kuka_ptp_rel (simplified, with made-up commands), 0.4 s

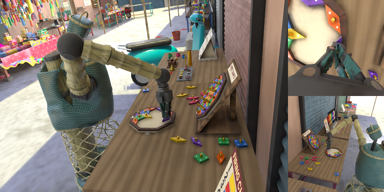R joints 161 44 6 120 -55 -57 -27, 596 -405 67, -2 0 -100, 83 -55 -2, 6. Torso joints 460. Base. Camera 620 -1534 707, -11 91 -41, 99 5 -15

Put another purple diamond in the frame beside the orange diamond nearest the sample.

PTP_REL {A1 -0.36, A2 -0.21, A3 -0.25, A4 0.35, A5 -0.67, A6 0.86, A7 0.32}
GRIP(0.2)
